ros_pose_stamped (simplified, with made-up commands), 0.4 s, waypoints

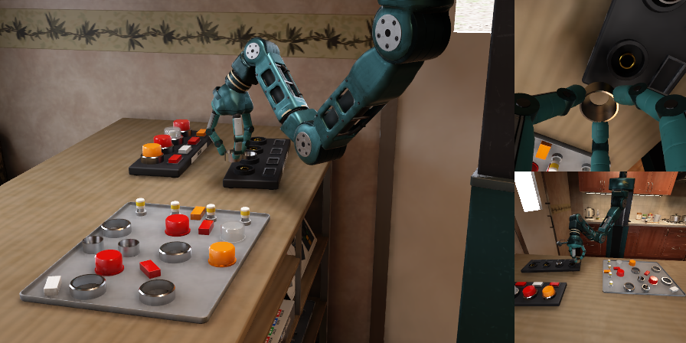R 549 -181 935, 0 1 -100, -97 -25 0, 34, tips 0 -25 152, 20 12 153, -23 13 152. Base. Camera -273 1183 1405, 46 -83 -31, -88 -48 -1
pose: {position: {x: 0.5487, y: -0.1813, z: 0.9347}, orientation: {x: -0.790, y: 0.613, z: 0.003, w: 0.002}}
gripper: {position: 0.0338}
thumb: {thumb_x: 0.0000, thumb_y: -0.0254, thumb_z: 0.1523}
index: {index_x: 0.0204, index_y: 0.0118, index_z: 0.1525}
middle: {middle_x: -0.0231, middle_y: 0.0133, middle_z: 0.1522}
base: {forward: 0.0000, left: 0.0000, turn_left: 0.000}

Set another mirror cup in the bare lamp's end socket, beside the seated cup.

pose: {position: {x: 0.5450, y: -0.2286, z: 0.9137}, orientation: {x: -0.751, y: 0.660, z: 0.001, w: -0.001}}
gripper: {position: 0.0193}
thumb: {thumb_x: 0.0000, thumb_y: -0.0152, thumb_z: 0.1482}
index: {index_x: 0.0065, index_y: 0.0044, index_z: 0.1458}
middle: {middle_x: -0.0100, middle_y: 0.0059, middle_z: 0.1464}
